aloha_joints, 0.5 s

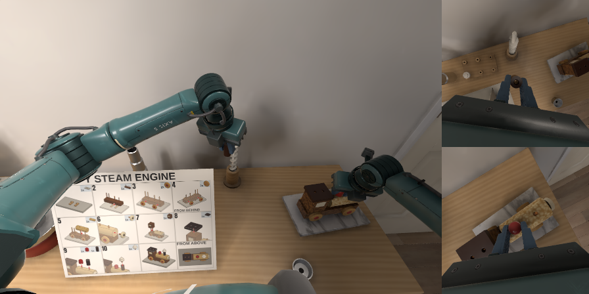R joints 50 34 -60 77 45 -67 -147, 598 -224 894, 40 3 -92, 8 -100 0, 24. L joints 62 33 -58 102 -125 95 45, 525 135 1051, 34 -7 -94, -18 -98 0, 20. Torso joints 496. Base. Head 17 41. Camera 109 25 1432, 72 22 -66, 29 -96 0
[1.083, 0.578, -1.013, 1.787, -2.188, 1.663, 0.793, 0.18, 0.878, 0.601, -1.051, 1.350, 0.790, -1.168, -2.559, 0.22, 0.496, 0.000, 0.000, 0.000, 0.299, 0.722]

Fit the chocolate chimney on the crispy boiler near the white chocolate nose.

[1.084, 0.577, -1.013, 1.787, -2.188, 1.663, 0.793, 0.13, 0.881, 0.597, -1.053, 1.345, 0.795, -1.175, -2.562, 0.34, 0.496, 0.000, 0.000, 0.000, 0.298, 0.722]
